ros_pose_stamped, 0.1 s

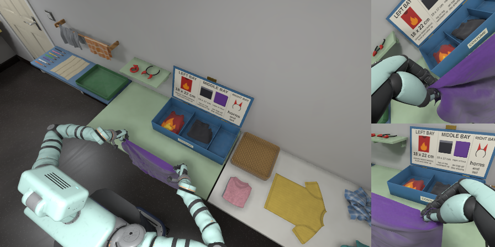R 409 -174 346, 0 67 -74, 100 0 0, 0, tips 12 38 105, 19 41 105, 3 37 105. L 409 166 347, 0 -8 -100, -100 0 0, 0, tips 8 -41 102, 18 -42 104, 2 -45 105. Base. Camera 87 -422 1385, 48 28 -83, 51 -86 1
right_pose: {position: {x: 0.4089, y: -0.1742, z: 0.3456}, orientation: {x: -0.661, y: -0.659, z: -0.255, w: 0.252}}
right_gripper: {position: 0.0000}
right_thumb: {thumb_x: 0.0120, thumb_y: 0.0383, thumb_z: 0.1048}
right_index: {index_x: 0.0186, index_y: 0.0409, index_z: 0.1051}
right_middle: {middle_x: 0.0032, middle_y: 0.0374, middle_z: 0.1049}
left_pose: {position: {x: 0.4095, y: 0.1657, z: 0.3465}, orientation: {x: 0.706, y: -0.707, z: 0.029, w: 0.030}}
left_gripper: {position: 0.0000}
left_thumb: {thumb_x: 0.0084, thumb_y: -0.0406, thumb_z: 0.1016}
left_index: {index_x: 0.0177, index_y: -0.0416, index_z: 0.1043}
left_middle: {middle_x: 0.0015, middle_y: -0.0450, middle_z: 0.1049}
base: {forward: 0.0000, left: 0.0000, turn_left: 0.000}

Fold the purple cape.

right_pose: {position: {x: 0.4088, y: -0.1743, z: 0.3456}, orientation: {x: -0.662, y: -0.658, z: -0.255, w: 0.253}}
right_thumb: {thumb_x: 0.0172, thumb_y: 0.0715, thumb_z: 0.0860}
right_index: {index_x: 0.0145, index_y: 0.0184, index_z: 0.0923}
right_middle: {middle_x: 0.0043, middle_y: 0.0274, middle_z: 0.0985}
left_pose: {position: {x: 0.4094, y: 0.1657, z: 0.3466}, orientation: {x: 0.706, y: -0.707, z: 0.029, w: 0.030}}
left_thumb: {thumb_x: 0.0167, thumb_y: -0.0636, thumb_z: 0.0883}
left_index: {index_x: 0.0158, index_y: -0.0242, index_z: 0.0949}
left_middle: {middle_x: 0.0038, middle_y: -0.0353, middle_z: 0.0995}
base: {forward: 0.0001, left: 0.0000, turn_left: 0.000}
